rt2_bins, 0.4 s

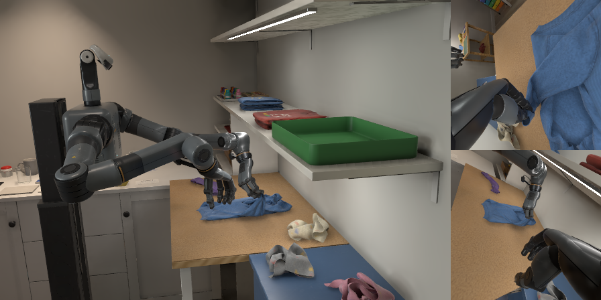R 469 -363 1003, -1 0 -100, 70 72 0, 37, tips 17 20 124, 26 73 125, 6 73 125, -15 73 121. L 668 -84 927, 63 -4 -77, 55 72 42, 0, tips 11 -50 122, 24 -56 126, 6 -66 123, -13 -55 121. Base. Camera 320 -1634 1463, 14 97 -22, 99 -15 -4

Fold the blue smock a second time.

0 128 128 128 128 128 128 158 128 128 128 128 128 128 128 128 128 128 128 128 152 143 109 128 124 128 255 128 128 128 128 128 128 128 128 128 128 128 128 128 128 128
